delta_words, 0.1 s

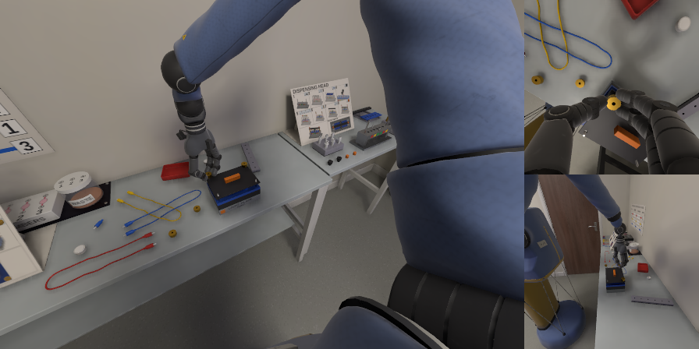R -203 466 533, 0 100 0, 46 0 89, 13, tips 0 -18 176, 15 16 177, -15 18 178. Base. Camera 591, 0 66 75, 100 0 0

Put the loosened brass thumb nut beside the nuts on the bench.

R up 3 tipaway 0 close 13t500509497i500494498m500492498 B500500500
